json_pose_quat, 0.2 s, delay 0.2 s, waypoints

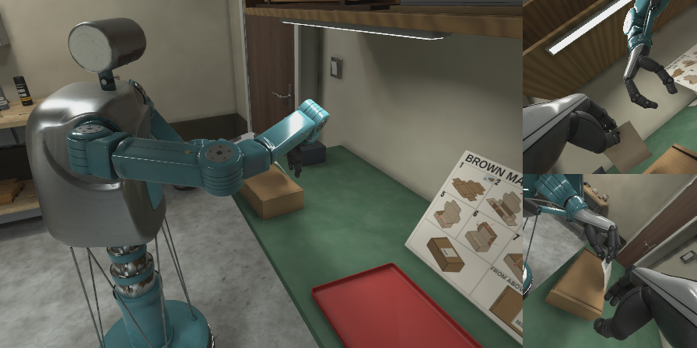R 568 -103 1025, -1 0 -100, -1 100 0, 35, tips 15 22 124, 21 72 125, 4 72 125. L 507 14 1027, 78 -1 -62, -62 -8 -78, 0, tips 15 -42 124, 22 -51 125, 4 -52 125. Base. Camera 341 -1019 1496, 12 88 -46, 99 -16 -5
{"right": {"position": [0.568, -0.103, 1.025], "rotation": [0.003, 0.004, -1.000, -0.001], "gripper": 0.035, "thumb": [0.015, 0.022, 0.124], "index": [0.021, 0.072, 0.125], "middle": [0.004, 0.072, 0.125]}, "left": {"position": [0.507, 0.014, 1.027], "rotation": [0.291, -0.660, 0.611, -0.325], "gripper": 0.000, "thumb": [0.015, -0.042, 0.124], "index": [0.022, -0.051, 0.125], "middle": [0.004, -0.052, 0.125]}, "base": [0.000, 0.000, 0.000]}

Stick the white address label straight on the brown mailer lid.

{"right": {"position": [0.568, -0.104, 1.025], "thumb": [0.016, 0.022, 0.124], "index": [0.021, 0.071, 0.125]}, "left": {"position": [0.507, 0.014, 1.023], "rotation": [0.291, -0.680, 0.586, -0.330], "thumb": [0.017, -0.058, 0.117], "index": [0.020, -0.040, 0.119], "middle": [0.004, -0.046, 0.122]}, "base": [0.000, 0.000, -0.001]}
